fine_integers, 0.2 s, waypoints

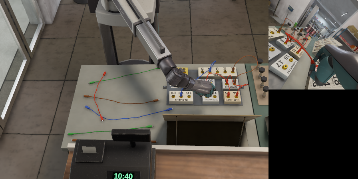R 614 543 120, 0 31 -95, -5 95 31, 0, tips 18 37 104, 19 59 104, 7 33 70, -8 29 65, -17 31 56. Base. Camera 1724 432 1484, -63 -15 -76, -13 99 -9
61428,54273,11970,-836,30900,4989,0,1750,3694,10356,1902,5909,10364,679,3280,7008,-826,2852,6487,-1697,3105,5645,0,0,0

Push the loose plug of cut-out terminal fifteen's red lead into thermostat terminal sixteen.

60422,54961,13409,392,32308,5267,0,1824,4118,10124,1943,5550,10174,674,3252,7061,-843,2852,6361,-1643,3112,5723,12,-16,0
